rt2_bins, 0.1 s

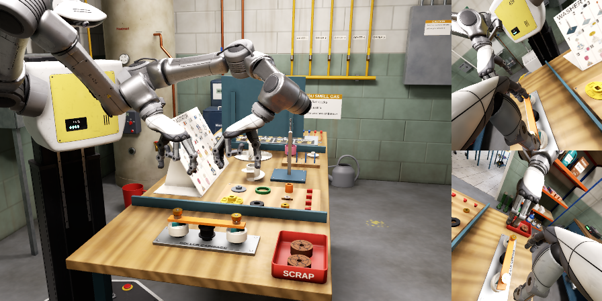R 522 60 999, 0 0 -100, 97 26 0, 85, tips 10 1 134, 26 101 136, 7 102 136, -11 43 71. L 626 200 999, 0 0 -100, 76 65 0, 85, tips 10 0 134, 25 -102 135, 7 -102 136, -11 -43 71. Base. Camera 1366 -557 1324, -70 67 -26, 69 72 -1

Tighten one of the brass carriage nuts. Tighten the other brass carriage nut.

0 128 127 127 128 128 128 45 128 128 128 128 128 128 128 128 128 128 128 128 128 128 128 128 128 128 44 128 128 128 128 128 128 128 128 128 128 128 128 128 128 128
